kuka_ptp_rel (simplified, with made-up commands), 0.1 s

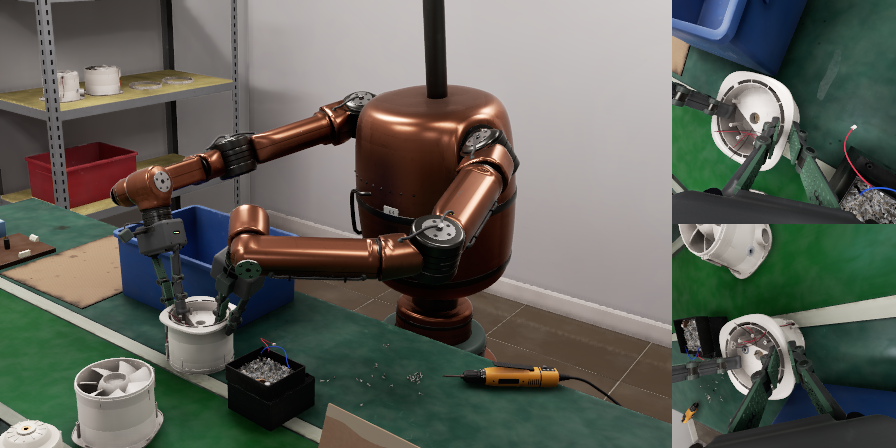R joints 80 27 -52 42 -90 79 1, 753 9 109, 1 44 -90, 41 -82 -39, 17. L joints 69 47 -50 66 -85 81 -128, 692 128 107, -1 -43 -90, -43 82 -38, 18. Torso joints 286. Camera 1335 1463 857, -53 -78 -34, -83 56 3

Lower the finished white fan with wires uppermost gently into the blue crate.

R: PTP_REL {A1 0.94, A2 -0.40, A3 0.07, A4 -1.21, A5 0.21, A6 0.51, A7 -0.31}
R: GRIP(0.0)
L: PTP_REL {A1 0.67, A2 0.10, A3 0.13, A4 -0.63, A5 0.30, A6 0.68, A7 -0.26}
L: GRIP(1.2)
